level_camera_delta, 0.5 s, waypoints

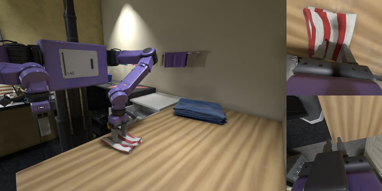R -378 263 451, 0 100 0, 66 0 -75, 22. L -118 372 581, 0 100 1, -59 0 -81, 50. Base. Camera 1230, 0 26 97, 100 -1 0

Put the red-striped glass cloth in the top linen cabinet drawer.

R500500500500501500500 L500504501500500500500 B500500499
